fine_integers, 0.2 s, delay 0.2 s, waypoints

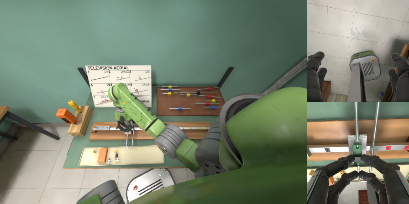R 414 -6 93, -25 11 -96, -42 -91 0, 10, tips 19 -13 147, 18 13 147, -18 8 145, -18 -6 145. L 20 541 134, 0 0 -100, 96 -28 0, 126, tips 18 74 147, 18 -74 147, -18 -74 147, -18 74 147. Base. Head -25 55. Camera 97 -29 757, 52 -24 -82, -42 -91 0
41401,-568,9324,-29867,6584,4121,1017,1853,-1299,14659,1842,1317,14683,-1842,780,14513,-1842,-647,14543,1970,54126,13419,-25123,-18815,-16,12610,1842,7400,14657,1842,-7407,14654,-1842,-7407,14654,-1842,7408,14654,0,0,0,-4359,9611

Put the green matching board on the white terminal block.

41385,-629,8801,-29857,6589,4104,0,1853,-873,14589,1842,700,14481,-1842,597,14393,-1842,-506,14497,1954,54123,13420,-25151,-18794,-61,12610,1842,7401,14657,1842,-7408,14653,-1842,-7408,14653,-1842,7408,14653,37,-15,-7,-4357,9610
